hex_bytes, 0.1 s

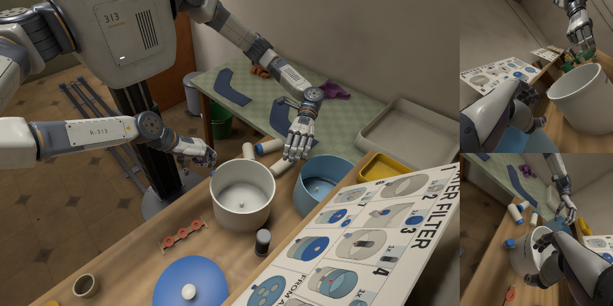R -111 583 452, 9 98 -17, 89 0 46, 58, tips 15 10 125, 24 83 125, 7 83 125, -10 40 66, -21 39 60. L 178 595 503, -26 76 -59, 32 64 70, 37, tips 15 -21 124, 21 -73 125, 4 -73 125, -12 -74 121, -27 -75 109. Base. Camera 781, -2 75 66, 100 2 0

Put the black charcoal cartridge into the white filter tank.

6D282D83985783B9C065880080080080080080080080080080080080080080080077383D7CF8276F86D39D4800800800800800800800800800800800800800800800800800800
